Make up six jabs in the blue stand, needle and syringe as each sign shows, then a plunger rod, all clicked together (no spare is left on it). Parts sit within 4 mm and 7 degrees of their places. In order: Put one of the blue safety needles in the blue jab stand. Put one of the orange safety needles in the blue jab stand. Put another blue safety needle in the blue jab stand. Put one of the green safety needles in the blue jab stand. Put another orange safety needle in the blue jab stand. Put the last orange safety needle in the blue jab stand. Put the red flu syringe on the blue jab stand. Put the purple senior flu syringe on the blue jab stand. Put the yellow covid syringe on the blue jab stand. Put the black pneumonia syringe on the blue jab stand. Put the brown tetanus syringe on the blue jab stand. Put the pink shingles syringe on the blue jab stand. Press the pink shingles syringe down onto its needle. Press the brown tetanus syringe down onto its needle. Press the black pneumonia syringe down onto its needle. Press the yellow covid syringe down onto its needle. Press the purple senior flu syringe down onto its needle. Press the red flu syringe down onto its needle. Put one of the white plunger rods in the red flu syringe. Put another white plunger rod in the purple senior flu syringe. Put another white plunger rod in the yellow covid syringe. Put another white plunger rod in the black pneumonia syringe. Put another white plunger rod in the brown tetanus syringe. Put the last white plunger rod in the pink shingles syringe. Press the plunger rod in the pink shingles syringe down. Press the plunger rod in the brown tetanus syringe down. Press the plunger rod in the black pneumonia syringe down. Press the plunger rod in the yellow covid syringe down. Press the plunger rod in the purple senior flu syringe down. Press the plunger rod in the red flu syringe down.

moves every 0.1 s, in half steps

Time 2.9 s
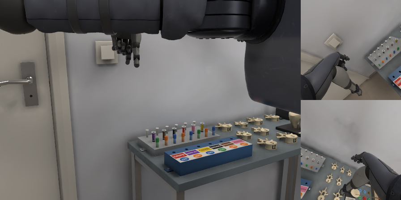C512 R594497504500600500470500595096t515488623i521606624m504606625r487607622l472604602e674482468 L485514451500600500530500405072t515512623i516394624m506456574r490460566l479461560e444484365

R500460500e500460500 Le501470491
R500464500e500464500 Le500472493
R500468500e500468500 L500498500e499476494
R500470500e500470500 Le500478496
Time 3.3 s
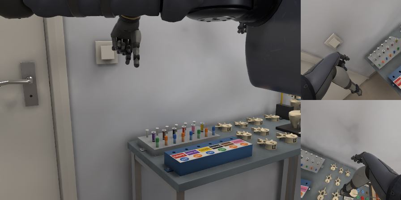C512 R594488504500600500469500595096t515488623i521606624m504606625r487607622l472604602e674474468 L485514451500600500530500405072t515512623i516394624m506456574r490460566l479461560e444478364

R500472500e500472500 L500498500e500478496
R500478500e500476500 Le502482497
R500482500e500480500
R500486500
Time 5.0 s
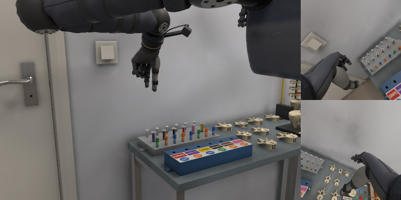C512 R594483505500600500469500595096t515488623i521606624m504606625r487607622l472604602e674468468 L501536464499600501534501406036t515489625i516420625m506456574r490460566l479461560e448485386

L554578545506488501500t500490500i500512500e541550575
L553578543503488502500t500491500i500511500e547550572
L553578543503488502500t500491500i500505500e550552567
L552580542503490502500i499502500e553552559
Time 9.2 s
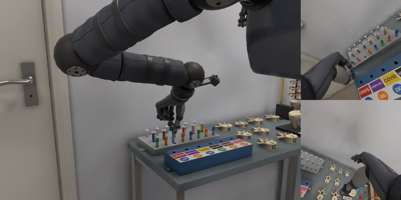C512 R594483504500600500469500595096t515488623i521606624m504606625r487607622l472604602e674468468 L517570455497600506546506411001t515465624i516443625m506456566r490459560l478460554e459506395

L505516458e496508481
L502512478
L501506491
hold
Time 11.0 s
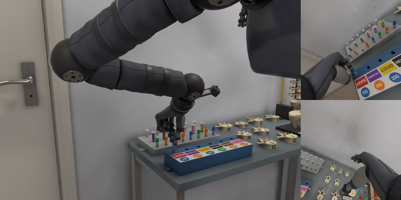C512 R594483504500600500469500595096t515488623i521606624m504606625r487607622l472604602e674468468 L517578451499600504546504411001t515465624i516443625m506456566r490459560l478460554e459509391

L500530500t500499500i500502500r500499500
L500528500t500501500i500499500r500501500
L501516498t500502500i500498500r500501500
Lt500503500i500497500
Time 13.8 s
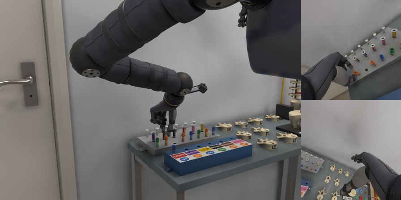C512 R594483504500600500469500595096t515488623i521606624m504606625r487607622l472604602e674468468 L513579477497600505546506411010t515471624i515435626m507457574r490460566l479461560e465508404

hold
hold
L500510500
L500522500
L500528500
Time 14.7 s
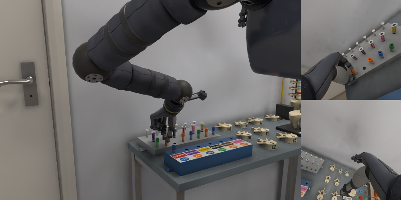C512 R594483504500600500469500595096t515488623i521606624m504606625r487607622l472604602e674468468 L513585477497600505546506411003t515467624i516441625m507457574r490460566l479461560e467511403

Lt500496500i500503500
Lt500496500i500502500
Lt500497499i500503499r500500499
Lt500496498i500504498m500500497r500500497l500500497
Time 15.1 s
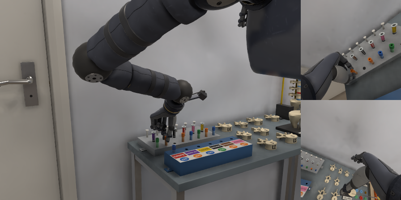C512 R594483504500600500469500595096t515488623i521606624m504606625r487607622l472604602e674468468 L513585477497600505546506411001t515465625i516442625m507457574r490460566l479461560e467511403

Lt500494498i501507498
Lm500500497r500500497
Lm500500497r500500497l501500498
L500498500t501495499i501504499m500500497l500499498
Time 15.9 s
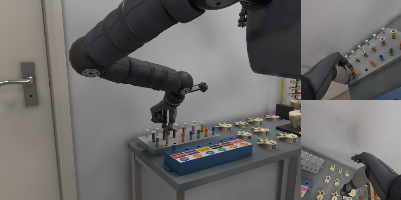C512 R594483504500600500469500595096t515488623i521606624m504606625r487607622l472604602e674468468 L513578477497600505546506411001t515465624i516443625m507456568r490459561l478460555e465508404

L521434473
L539456453
L552484436e504510500
L557506427e513522501
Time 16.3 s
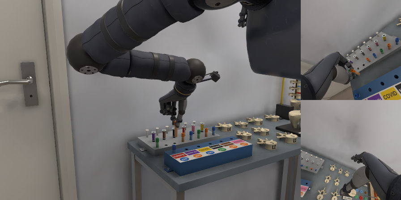C512 R594483504500600500470500595096t515488623i521606624m504606625r487607622l472604602e674468468 L522568466497600505546506411001t515465624i516442625m507456568r490459560l478460555e464506403

L549518436i501505499
L535520451i500505499
L519516469
L511510483
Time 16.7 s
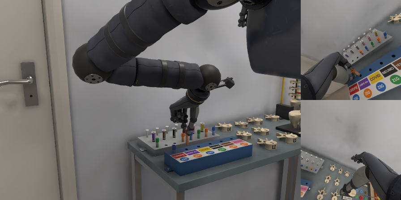C512 R594483504500600500469500595096t515488623i521606624m504606625r487607622l472604602e674468468 L529572456497600505546506411001t515465624i516442626m507456568r490459560l478460555e467511403

L504506493
hold
hold
hold
hold
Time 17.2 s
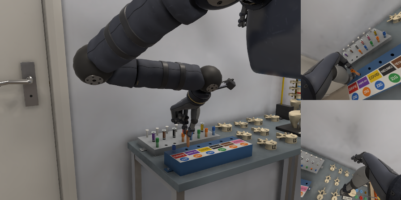C512 R594483504500600500469500595096t515488623i521606624m504606625r487607622l472604602e674468468 L529572456497600505546506411001t515465624i516442626m507456568r490459560l478460555e467512403

L497508501504500500500
L496516500506500501500
L496520500504500500500
L498516499
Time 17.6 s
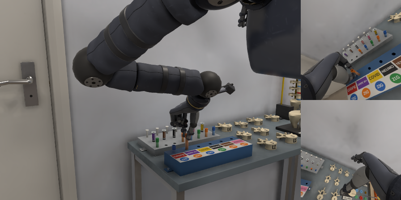C512 R594483504500600500469500595096t515488623i521606624m504606625r487607622l472604602e674468468 L528575456497600508546509412001t515465624i516442626m507456568r490459560l478460555e467513401

hold
L500502500
hold
hold
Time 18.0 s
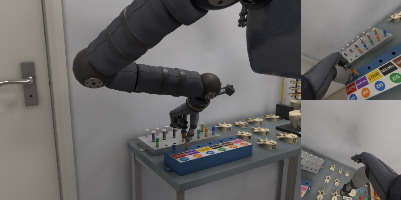C512 R594483504500600500470500595096t515488623i521606624m504606625r487607622l472604602e674468468 L528576456497600508546509412001t515465624i516442626m507456568r490459560l478460555e467514401

L500512500
L500524500t501497499i501504498e505504503
L500530500t500499500i500501500
L500528500t500501500i500499500
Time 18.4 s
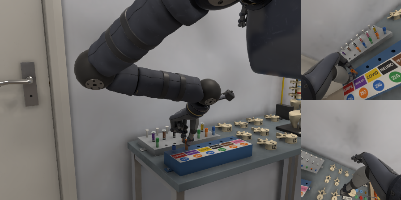C512 R594483504500600500470500595096t515488623i521606624m504606625r487607622l472604602e674468468 L528581456497600508546509412002t515466625i516442626m507456568r490459560l478460555e468515401

L499518497t500502500i500497500
Lt500503500i500497500
L500500500t500504500i499495500
Lt500504500i499494500m500500502r500500502l500500502
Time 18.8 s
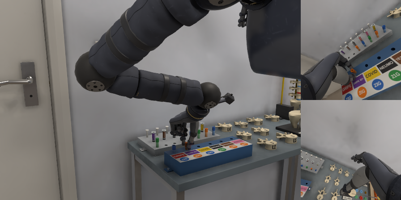C512 R594483504500600500469500595096t515488623i521606624m504606625r487607622l472604602e674468468 L528583456497600508546509412007t515469625i516438626m507456568r490459561l478460555e468516401

Li499496500r500501504
Lm500500502r500501504
L500490500m500500502l500500502
L500474500m500500502r500500502
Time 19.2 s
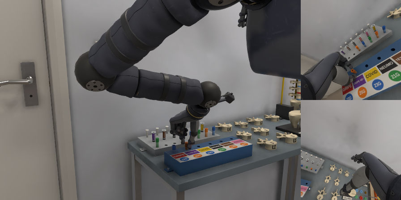C512 R594483504500600500469500595096t515488623i521606624m504606625r487607622l472604602e674468468 L528581456497600508546509412010t515471624i515435626m507457571r491460565l478460558e468516401

L502464513m499500502l501501502
L507462530m499500502
L516472557m500500502e520484543
L524488586496500500500m500500502
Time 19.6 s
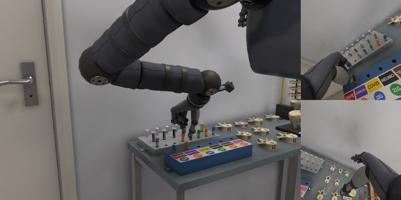C512 R594483504500600500470500595096t515488623i521606624m504606625r487607622l472604602e674468468 L530575465497600508546508412010t515471624i515435626m506457573r491460566l479461559e469513405

L530498603
L529500605496500500500
L524506590e551494551
L518514570
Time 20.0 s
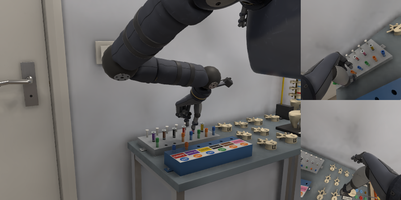C512 R594483505500600500470500595096t515488623i521606624m504606625r487607622l472604602e674468468 L536576486497600505546505411010t515471624i515435626m506457574r491460566l479461559e481512418

L511518542
L504516519
L501512506
hold
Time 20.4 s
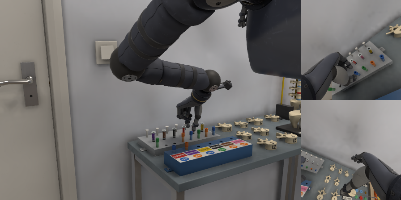C512 R594483504500600500469500595096t515488623i521606624m504606625r487607622l472604602e674468468 L537579490497600505546506411010t515471624i515435626m506457574r491460566l479461559e485513420

hold
hold
hold
L500510500
L500522500
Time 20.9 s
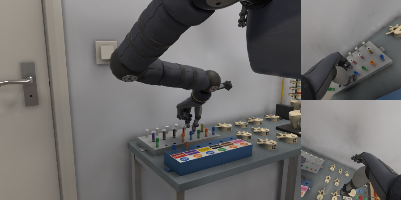C512 R594483504500600500469500595096t515488623i521606624m504606625r487607622l472604602e674468468 L537579490497600505546506411010t515471624i515435626m506457574r491460566l479461559e485513420

L501528498
L501526498t500495500i501506500
L500516500i501507500
L500506500t500495500i501507500
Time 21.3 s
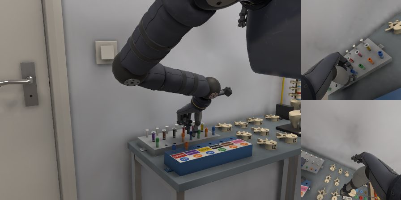C512 R594483504500600500470500595096t515488623i521606624m504606625r487607622l472604602e674468468 L537584490497600505546506411007t515469625i515437626m506457574r491460566l479461559e487516419

Lt500495500i501507500
Lt500495500i501507500
Lt500497499i500505498
Lt501494498i501507497m500500497r499499498l500500498
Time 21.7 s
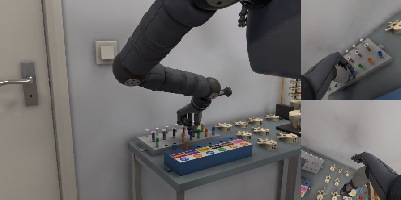C512 R594483504500600500469500595096t515488623i521606624m504606625r487607622l472604602e674468468 L538585490497600505546506411001t515466625i516443627m506457574r491460566l479461559e487516419

Lr500500497
Lt501490498i502509498m500500497l500500497
Lt500491498i501509498m500500497r500500497
Lm500500497r500500497l500500498
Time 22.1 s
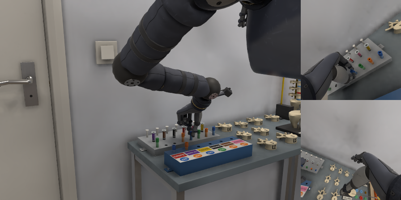C512 R594483504500600500469500595096t515488623i521606624m504606625r487607622l472604602e674468468 L537585490497600505546506411001t515465625i516443626m506457571r490460563l479461557e487516419

L500498500
L498486499m500500497r500499498l500499498
L498468499
L500442496e483472508
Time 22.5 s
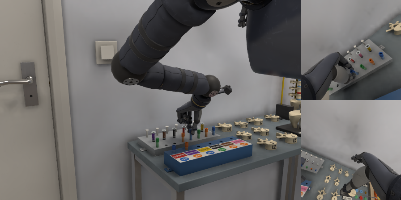C512 R594483505500600500469500595096t515488623i521606624m504606625r487607622l472604602e674468468 L537582490497600505546506411001t515465625i516443627m506456567r490459560l479460554e486515419

L501424487e476464509
L501432461e470474495
L502456433e467490482
L503486412m500499500r499499499e470506472
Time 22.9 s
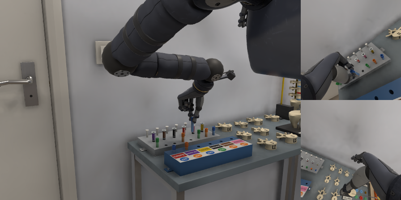C512 R594483505500600500469500595096t515488623i521606624m504606625r487607622l472604602e674468468 L538569484497600505546506411000t515465625i516443627m506456566r490459560l479460554e479509419

L508508404e478518467
L511518418e489522472
L512522439e497520479
L507518462e500514488
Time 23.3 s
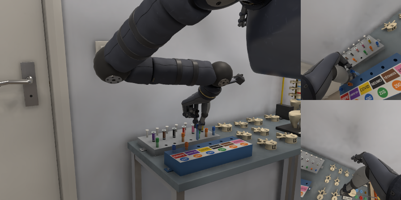C512 R594483504500600500469500595096t515488623i521606624m504606625r487607622l472604602e674468468 L540571465497600506546506411001t515465625i516443627m506456566r490458559l478460554e476514413

L504510479
hold
L501502498
hold
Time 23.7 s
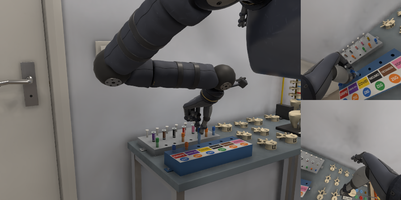C512 R594483504500600500470500595096t515488623i521606624m504606625r487607622l472604602e674468468 L540572462497600505546506411001t515465625i516443627m506456566r490458559l478460554e476515412

hold
hold
L497510501498500499500
L493520503498500496500
L496522502
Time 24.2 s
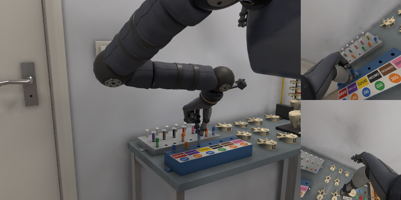C512 R594483504500600500469500595096t515488623i521606624m504606625r487607622l472604602e674468468 L540574462499600504546504411001t515465625i516443627m506456566r490458559l478460554e476515411

L499516502
L500510500
hold
hold
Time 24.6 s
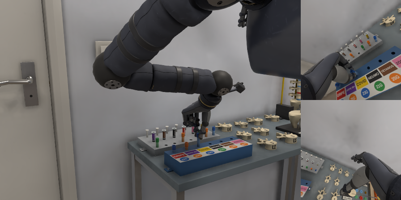C512 R594483504500600500469500595096t515488623i521606624m504606625r487607622l472604602e674468468 L539577462499600504546504411001t515465625i516443627m506456566r490458559l478460554e476516410

hold
L501512498
L501524498t500494498i501507498
L500530500t500498499i500502499
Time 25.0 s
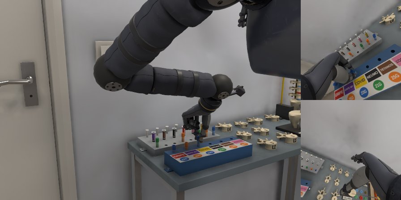C512 R594483504500600500469500595096t515488623i521606624m504606625r487607622l472604602e674468468 L539579462499600504546504411001t515465625i516443627m506456566r490458559l478460554e477517410

L499526502t500501500i500499500
L500516500t500502500i500498500
Lt500503500i500497500
Lt500504500i499496500
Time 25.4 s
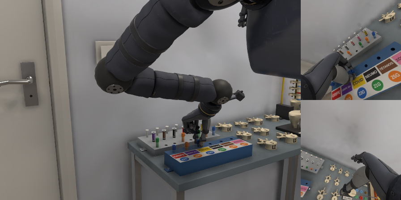C512 R594483504500600500469500595096t515488623i521606624m504606625r487607622l472604602e674468468 L539583462499600504546504411004t515468625i516442626m506455567r490458559l478460554e478519409

L500500500t500506500i499492499m500500502r500501503l500500502
Lt500503500i499494499m500499503r500501505l500500503
Lm500499504
Li500499500m500500502r500501503
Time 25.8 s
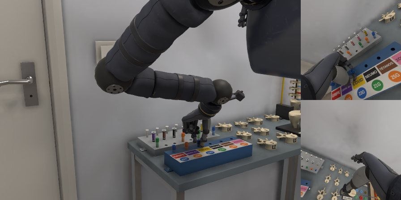C512 R594483504500600500469500595096t515488623i521606624m504606625r487607622l472604602e674468468 L539583462499600504546504411013t515472625i515435625m506455570r490459564l478460557e478519409

Lt500499500m500500502r500500502l500500502
Lm500500502r500500502
hold
hold
Lm500501501l501501501
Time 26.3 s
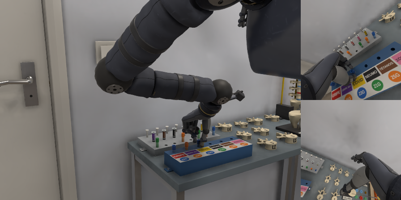C512 R594483504500600500469500595096t515488623i521606624m504606625r487607622l472604602e674468468 L539583462499600504546504411012t515471625i515435626m506455572r490459566l478460558e478519409

L500494500e499492506
L500480500m500501501
L502468504m500501501
L503460518
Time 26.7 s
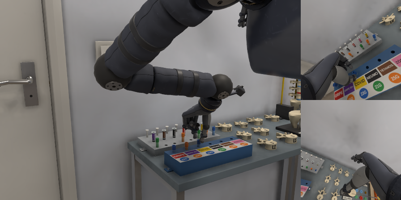C512 R594483504500600500469500595096t515488623i521606624m504606625r487607622l472604602e674468468 L540578463499600504546504411011t515471625i515435626m506456573r490460566l479461559e477517410

L508464540m500500501
L515480571501500503500e530484540
L519494594e543486548
L520500604e550488548
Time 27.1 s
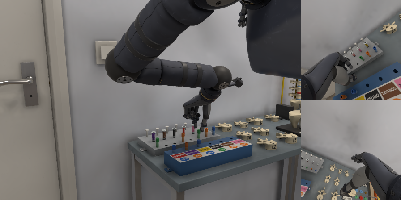C512 R594483504500600500470500595096t515488623i521606624m504606625r487607622l472604602e674468468 L543575479498600504546505411011t515471625i515435626m507456574r490460566l479461559e483514418

L518506596e550492541
L515512575e543498529
L510518549e532502517
L504518524
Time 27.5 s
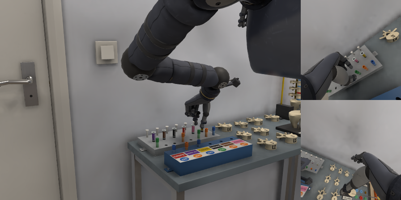C512 R594483504500600500470500595096t515488623i521606624m504606625r487607622l472604602e674468468 L546577493498600504546505411011t515471625i515435626m507456574r490460566l479461559e492513425

L500512507502500501500
L500506500
hold
hold
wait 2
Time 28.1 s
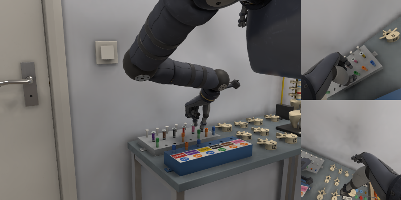C512 R594483504500600500469500595096t515488623i521606624m504606625r487607622l472604602e674468468 L546579494497600505546505411011t515471625i515435626m507456574r490460566l479461559e493513425

L500512500
L500522500
L500528500
L498526499t500494500i500505500
